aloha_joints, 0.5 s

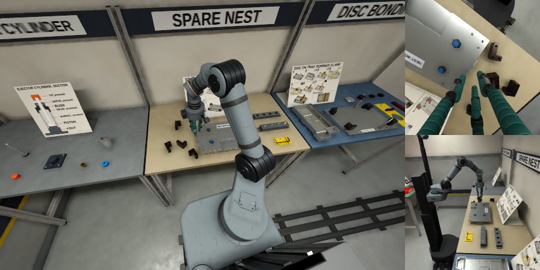R joints 35 -53 35 99 -14 53 -65, 559 25 120, 1 0 -100, -93 36 -1, 34. Torso joints 818. Base. Head -17 52. Camera 12 147 786, 59 -18 -78, -29 -96 0
[0.619, -0.924, 0.608, 1.729, -0.248, 0.924, -1.140, 0.27, 0.818, 0.000, 0.000, 0.000, -0.291, 0.901]

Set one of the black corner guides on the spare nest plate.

[0.648, -1.138, 0.604, 2.023, -0.154, 0.591, -0.696, 0.27, 0.818, 0.000, 0.000, 0.000, -0.291, 0.901]
